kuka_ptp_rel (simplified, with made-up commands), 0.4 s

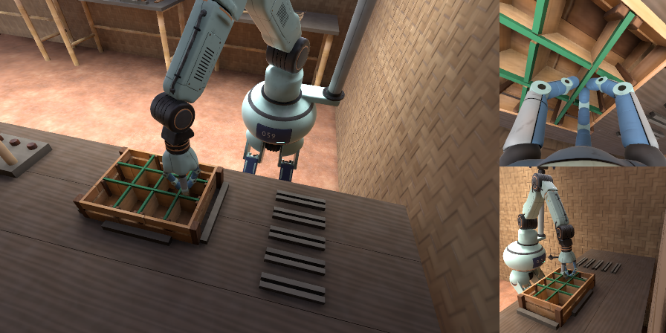R joints 24 34 100 6 36 -117, 456 -215 856, 3 -2 -100, 3 100 -1, 11, tips 0 -15 145, 10 8 144, -8 8 145. Torso joints 261. Base. Camera 879 41 1421, -70 -11 -71, -21 97 6

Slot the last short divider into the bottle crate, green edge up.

PTP_REL {A1 1.39, A2 -8.17, A3 3.39, A4 0.09, A5 0.10, A6 -1.05}
GRIP(51.2)
SET_thumb({thumb_x 0.0, thumb_y -20.5, thumb_z 1.1})
SET_index({index_x 15.7, index_y 8.9, index_z 0.7})
SET_middle({middle_x -21.7, middle_y 10.8, middle_z 1.1})
